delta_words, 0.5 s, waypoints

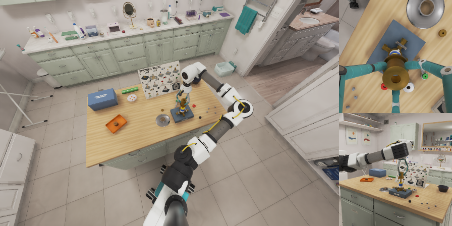R 116 753 569, 0 100 0, -41 0 91, 38, tips 0 -25 198, 22 13 199, -22 14 199. Base. Head -59 58. Camera 1837, 0 85 52, 100 0 0

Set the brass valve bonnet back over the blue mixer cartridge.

R down 38 near 1 ccw 5 close 15t500521494i472484489m529484489 B500500500
